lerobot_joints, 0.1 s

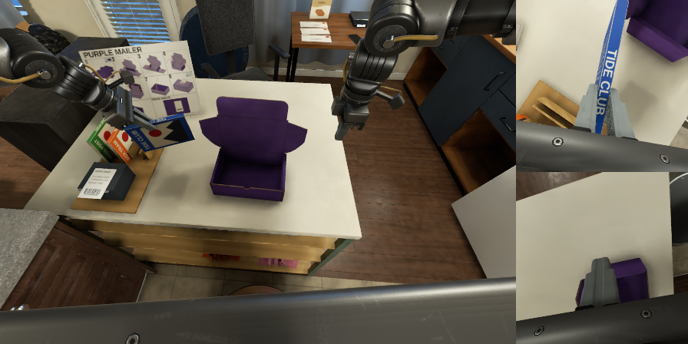R joints 112 32 -117 102 -72 16 78, 533 -257 251, 0 0 -100, -98 18 0, 0. L joints 108 44 -125 86 -38 21 -118, 638 301 226, 24 -42 -87, -96 -24 -15, 12. Torso joints 794. Base. Camera 123 -4 679, 57 -3 -82, -6 -100 0
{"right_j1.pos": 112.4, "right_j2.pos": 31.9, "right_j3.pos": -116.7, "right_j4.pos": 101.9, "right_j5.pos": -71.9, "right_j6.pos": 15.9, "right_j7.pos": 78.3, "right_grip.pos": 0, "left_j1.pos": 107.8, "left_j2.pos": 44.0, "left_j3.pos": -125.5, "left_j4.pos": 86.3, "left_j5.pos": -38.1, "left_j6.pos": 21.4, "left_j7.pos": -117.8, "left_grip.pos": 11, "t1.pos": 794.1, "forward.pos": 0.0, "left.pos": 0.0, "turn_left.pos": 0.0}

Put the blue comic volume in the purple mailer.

{"right_j1.pos": 112.3, "right_j2.pos": 31.9, "right_j3.pos": -116.7, "right_j4.pos": 102.1, "right_j5.pos": -71.8, "right_j6.pos": 15.6, "right_j7.pos": 78.5, "right_grip.pos": 0, "left_j1.pos": 106.5, "left_j2.pos": 44.5, "left_j3.pos": -122.5, "left_j4.pos": 92.1, "left_j5.pos": -38.0, "left_j6.pos": 17.6, "left_j7.pos": -126.5, "left_grip.pos": 1, "t1.pos": 795.9, "forward.pos": -0.1, "left.pos": 0.0, "turn_left.pos": 0.0}
